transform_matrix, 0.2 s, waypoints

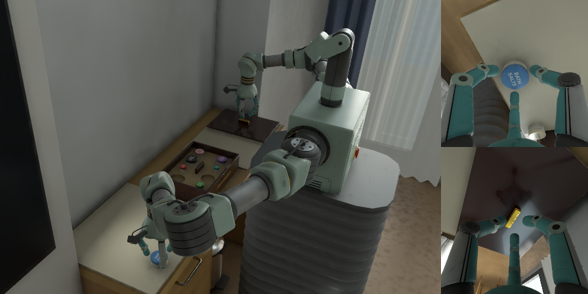R 465 -509 71, 0 0 -100, 0 -100 0, 32, tips 0 -24 147, 21 12 146, -20 12 147. L 360 380 42, 0 0 -100, 98 21 0, 59, tips 0 37 147, 32 -19 146, -32 -18 146. Base. Camera -150 1165 985, 34 -78 -52, -90 -42 5
right matrix: 1.000 0.002 -0.003 0.465 0.002 -1.000 -0.005 -0.509 -0.003 0.005 -1.000 0.071; gripper: 0.032; thumb: 0.000 -0.024 0.147; index: 0.021 0.012 0.146; middle: -0.020 0.012 0.147
left matrix: -0.209 0.978 0.002 0.360 0.978 0.209 0.000 0.380 0.000 0.002 -1.000 0.042; gripper: 0.059; thumb: 0.000 0.037 0.147; index: 0.032 -0.019 0.146; middle: -0.032 -0.018 0.146
base: 0.000 0.000 0.000

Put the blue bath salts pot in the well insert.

right matrix: 1.000 0.002 -0.002 0.464 0.002 -1.000 -0.004 -0.509 -0.002 0.004 -1.000 0.072; index: 0.021 0.013 0.147; middle: -0.020 0.012 0.146
left matrix: -0.209 0.978 0.003 0.360 0.978 0.209 0.000 0.380 -0.001 0.003 -1.000 0.038
